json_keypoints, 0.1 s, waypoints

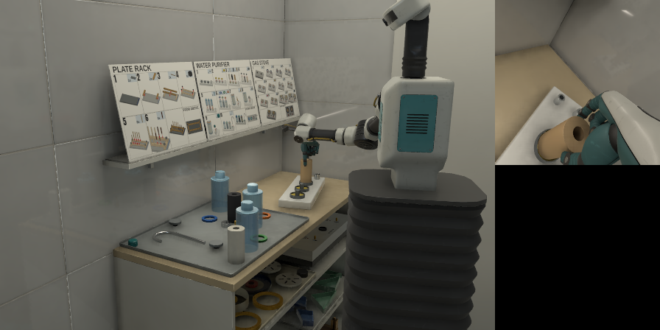R 333 -767 147, -1 -1 -100, -8 -100 1, 31, tips 16 15 125, 16 77 125, 6 45 62, -10 43 56, -22 42 51. Base. Camera 181 1402 654, 19 -95 -24, -98 -20 0
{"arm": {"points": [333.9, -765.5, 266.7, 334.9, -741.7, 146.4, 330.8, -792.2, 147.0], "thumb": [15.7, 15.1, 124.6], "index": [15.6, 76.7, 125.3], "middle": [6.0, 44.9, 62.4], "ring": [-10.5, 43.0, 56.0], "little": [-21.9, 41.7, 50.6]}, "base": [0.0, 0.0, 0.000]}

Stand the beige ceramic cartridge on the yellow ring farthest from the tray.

{"arm": {"points": [334.0, -765.2, 266.4, 334.2, -748.6, 146.2, 331.5, -784.9, 146.7], "thumb": [14.7, 15.1, 124.5], "index": [15.6, 75.8, 125.3], "middle": [6.0, 43.9, 63.6], "ring": [-10.2, 42.8, 55.8], "little": [-21.2, 40.8, 51.1]}}
